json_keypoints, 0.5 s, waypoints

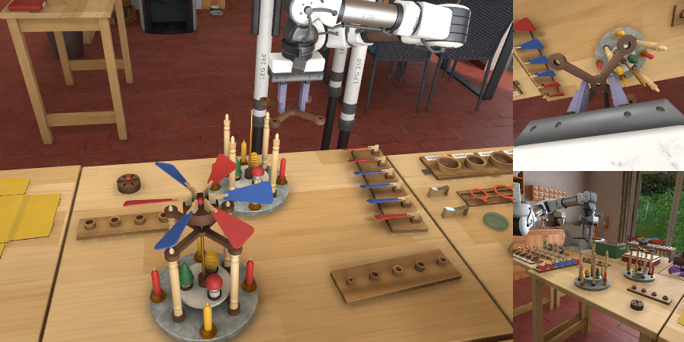R 600 -97 255, 0 1 -100, 19 -98 0, 35. Base. Camera 1451 -190 703, -80 2 -59, -1 100 5
{"arm": {"points": [599.4, -97.8, 375.3, 594.2, -70.0, 255.5, 605.0, -124.4, 255.2]}, "base": [0.0, 0.0, 0.000]}

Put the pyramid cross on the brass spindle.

{"arm": {"points": [585.0, -181.1, 382.8, 580.6, -157.8, 262.9, 589.6, -203.7, 262.8]}}
